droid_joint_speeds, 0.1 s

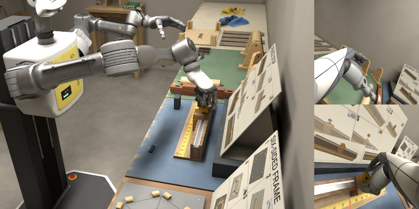R joints 107 29 -95 94 77 -89 124, 691 17 119, 0 1 -100, 80 -60 0, 25, tips 14 22 133, 19 77 135, 7 49 68, -11 47 60. L joints -57 74 53 139 29 -22 127, 461 479 265, 72 -59 -38, -68 -70 -22, 104, tips 9 10 133, 25 -112 135, 6 -113 135, -11 -113 131. Torso joints 579. Base. Camera 809 -1087 750, -24 84 -49, 97 26 -2

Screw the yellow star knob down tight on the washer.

[0.00, 0.00, 0.00, 0.00, 0.00, 0.00, 0.00, 0.67, 0.000, -0.054, -0.005, -0.010, 0.051, -0.002, 0.000, -0.006, 0.053, 0.000, -0.021, 0.040, 0.00, 0.00, 0.00, 0.00, 0.00, 0.00, 0.00, 0.00, 0.000, 0.000, 0.000, 0.000, 0.000, 0.000, 0.000, 0.000, 0.000, 0.000, 0.000, 0.000, 0.000, 0.000, 0.000, 0.00]
